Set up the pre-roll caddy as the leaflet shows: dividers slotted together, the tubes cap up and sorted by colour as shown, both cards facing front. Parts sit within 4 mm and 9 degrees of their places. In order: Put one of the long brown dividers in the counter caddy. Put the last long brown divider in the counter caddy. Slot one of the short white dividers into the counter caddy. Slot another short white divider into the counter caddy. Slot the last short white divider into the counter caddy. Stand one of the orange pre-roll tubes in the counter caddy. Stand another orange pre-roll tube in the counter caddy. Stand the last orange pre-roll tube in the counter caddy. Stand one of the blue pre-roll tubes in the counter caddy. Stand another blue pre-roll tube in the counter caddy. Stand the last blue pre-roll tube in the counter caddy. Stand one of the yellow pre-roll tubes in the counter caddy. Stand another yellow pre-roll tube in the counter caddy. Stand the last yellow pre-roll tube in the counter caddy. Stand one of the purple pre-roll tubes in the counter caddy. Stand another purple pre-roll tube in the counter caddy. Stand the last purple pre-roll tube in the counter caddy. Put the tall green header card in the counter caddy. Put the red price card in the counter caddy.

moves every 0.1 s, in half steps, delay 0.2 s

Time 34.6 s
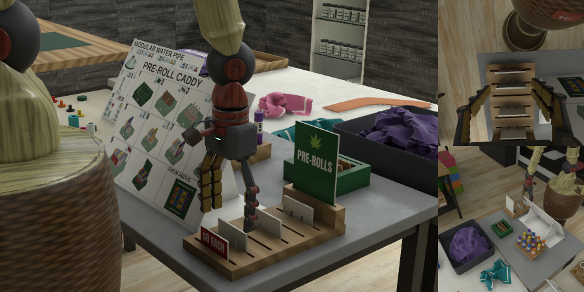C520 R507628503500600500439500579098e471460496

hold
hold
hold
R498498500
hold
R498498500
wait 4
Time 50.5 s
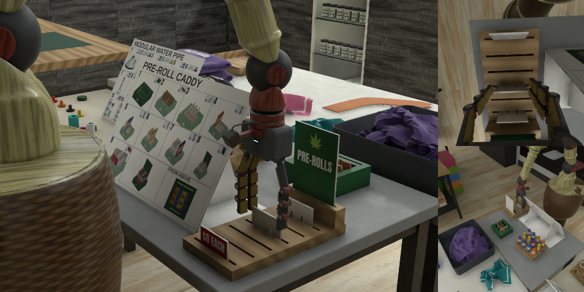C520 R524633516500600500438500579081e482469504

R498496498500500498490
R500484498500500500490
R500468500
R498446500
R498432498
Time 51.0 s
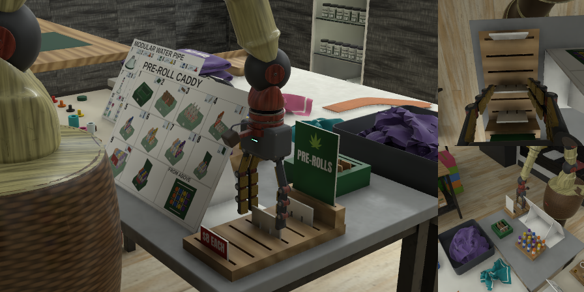C520 R524632516500600500438500579080e481468504

R498434498
R498448498
R500466500
R500482500
R500492500
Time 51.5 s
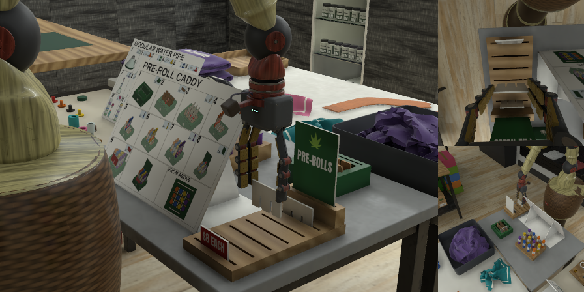C520 R524618516500600500438500579080e472459501

hold
R498496498
hold
R498494498
R500482498502498500500
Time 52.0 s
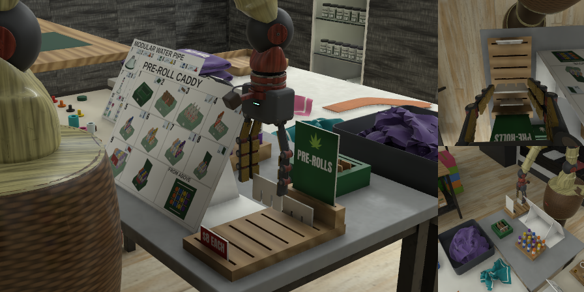C520 R524616516500600500438500579080e470458501

R500466500502494500500
R500438502500488500500
R500414504500482500500
R506398512500478500500
R512396520500472502500
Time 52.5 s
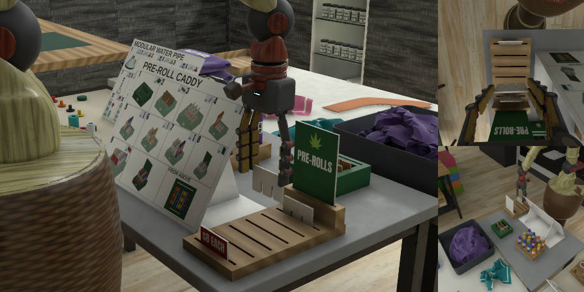C520 R525609516500600500435500576080e466454500

R521404532498466502500
R527418543500464502500
R533438553500462500500
R537454561500462500500
R540472569500462500500
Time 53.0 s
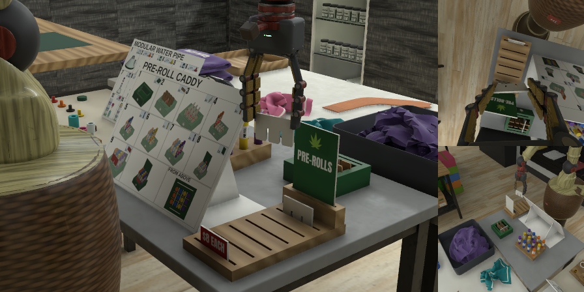C520 R528584523500600500417500556080e454446499

R544484575502464500500
R548494583502464500500
R552496587502464500500
R554498589502464498500
R554496589502464498500
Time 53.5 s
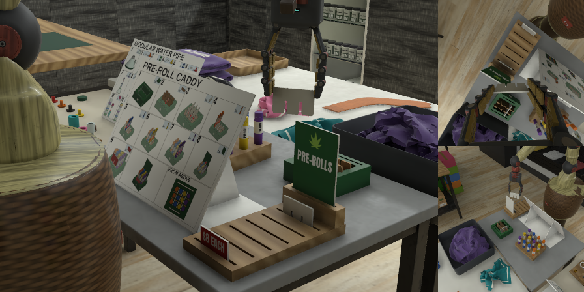C520 R540578542499600499403500525080e461449507

R552496589502466498500
R552496587502466498500
R546504577504464498500
R543514567504462498500
R537530559502462498500
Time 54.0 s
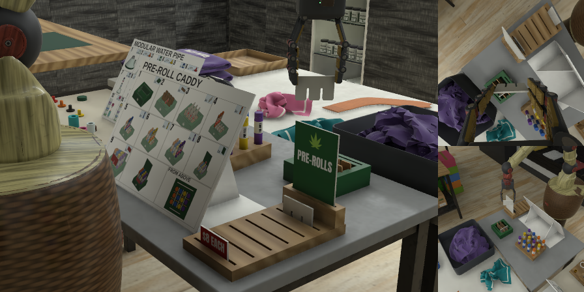C520 R554578567499600499400499492080e474459520

R533546553502464498500
R525568545502464500500
R521584534502464498500
R516598522502468498500
R508600512502474498500
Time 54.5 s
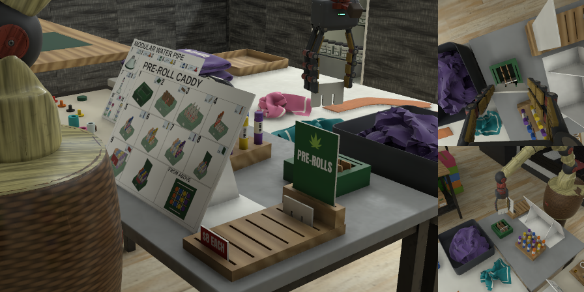C520 R564588583499600499409499459080e485472531

R502590504502480498500
R500574500502484498500
R498552496
R498532496
R498516496
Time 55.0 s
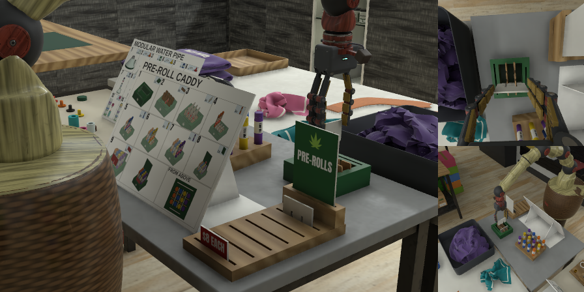C520 R567612588500600500421499439080e493486538

R498506496
R498500496
hold
hold
Re516506510
hold
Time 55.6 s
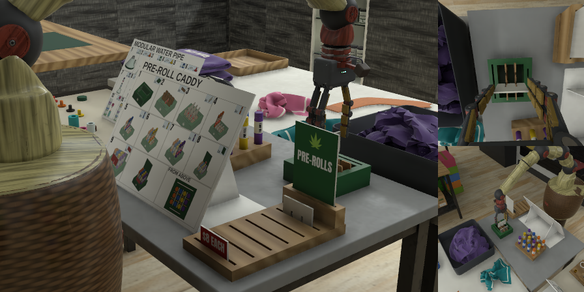C520 R567618587500600500421500439080e494489538

hold
hold
hold
hold
hold
hold
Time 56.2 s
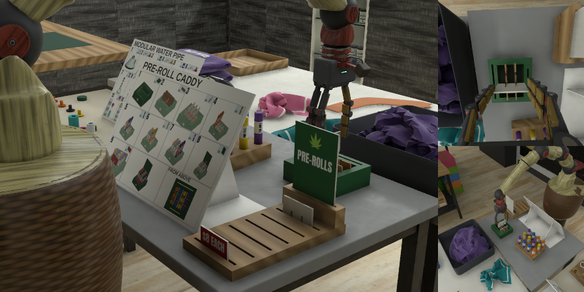C520 R567618587500600500421500439080e494488538

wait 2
R500504496500498500500
R500514496
R498522496
R498524496
R498526496
R498526496
R498526498
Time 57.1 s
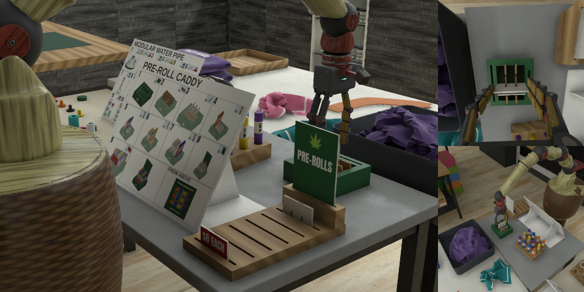C520 R567622587500600500421500438080e496491539

R498524498
R498522498
R498518496
R498510496
hold
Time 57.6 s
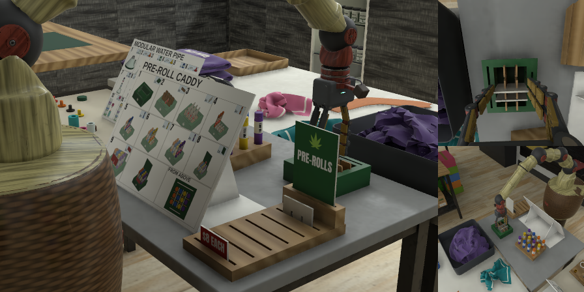C520 R567629587500600500421500438080e497496540

hold
R498496498500500500514
R498496498500500500511
hold
hold
hold
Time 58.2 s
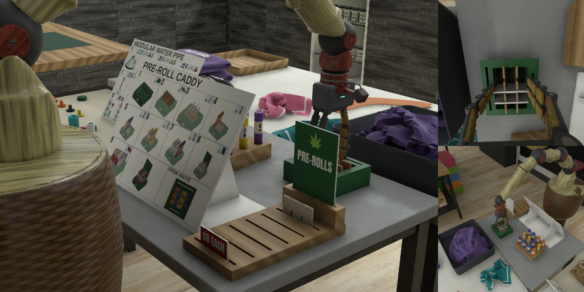C520 R567632587500600500421500438080e498497541

hold
hold
hold
hold
R500482498
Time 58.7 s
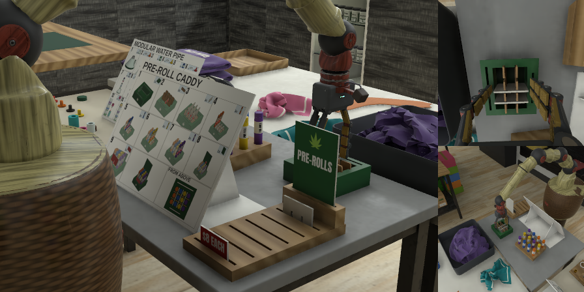C520 R567632587500600500421500438092e498497541

R500462496500502500506
R498432496502508500500
R494410492502518500500
R492394482502528500500
R489394472502534500500
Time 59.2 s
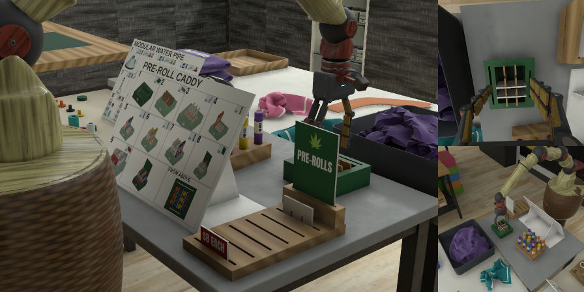C520 R567623587500600501419500441092e496492539

R485406462502536500500
R481422454502538500500
R475442443502540502500
R471454437502540502500
R468466429500538502500
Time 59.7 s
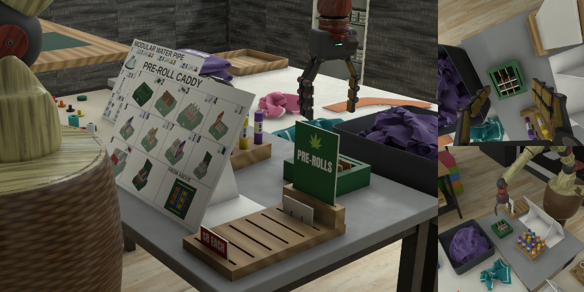C520 R563599578502600503405503470098e487474530

R464474423500538502500
R462480415502538502500
R460482409502538500500
R458482405502538500500
R454484403500536502500
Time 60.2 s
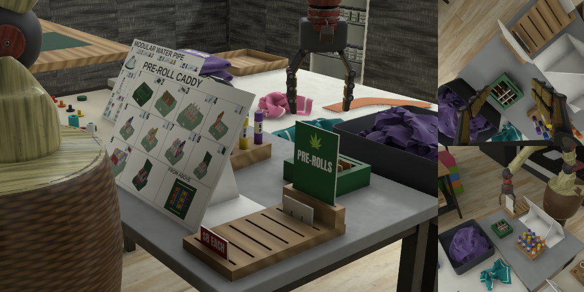C520 R554592559502600505400502506098e478461518

R456490403500536502500
R460498409500538500500
R466512425502538500500
R473524443502538502500
R485544466500538502500
